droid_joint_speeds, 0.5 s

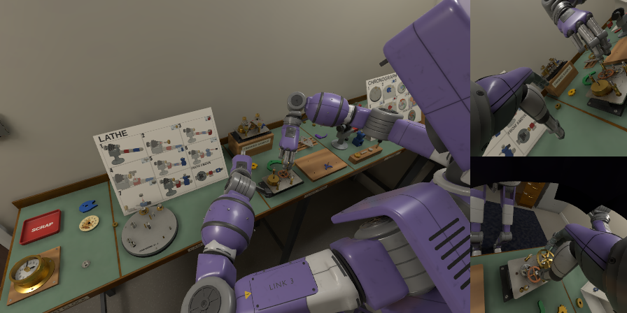R joints 102 11 -74 57 114 -94 -89, 499 26 119, -6 6 -100, -71 69 8, 45, tips 16 17 124, 24 77 125, 6 77 126, -10 41 62. L joints 53 69 -40 120 46 -29 22, 527 205 117, 42 -19 -89, -75 48 -45, 96, tips 15 12 123, 24 -105 124, 6 -106 125, -10 -40 66. Torso joints 442. Base. Camera 31 498 713, 66 -34 -67, -46 -89 0

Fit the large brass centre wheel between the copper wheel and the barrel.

[-0.07, -0.34, -0.07, -0.51, -0.13, -0.15, -0.51, 0.57, 0.000, 0.000, 0.000, 0.000, 0.000, 0.000, 0.000, 0.000, 0.000, 0.000, 0.000, 0.000, 0.00, 0.00, 0.00, 0.00, 0.00, 0.00, 0.00, 0.00, 0.000, 0.000, 0.000, 0.000, 0.000, 0.000, 0.000, 0.000, 0.000, 0.000, 0.000, 0.000, 0.000, 0.000, 0.000, 0.000]
